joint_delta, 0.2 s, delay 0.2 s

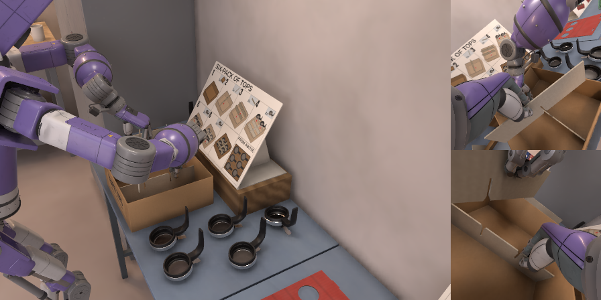R joints 78 64 -74 91 111 -59 -66, 447 -259 64, -4 -1 -100, 18 98 -1, 0, tips 15 37 124, 21 51 126, 4 51 126, -13 50 122. L joints 113 -4 -97 108 54 -72 77, 351 -215 197, 0 0 -100, -74 67 0, 0, tips 16 -38 124, 21 -52 126, 4 -51 125, -13 -49 122. Torso joints 471. Base. Camera -193 -1174 859, 59 61 -54, 72 -69 0

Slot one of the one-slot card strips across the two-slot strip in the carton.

R499500500499501500498500t501511497i499494498m500498499r500499500 L395505501511374444549500t500491497i499506498m500500500r500501500 B500500500
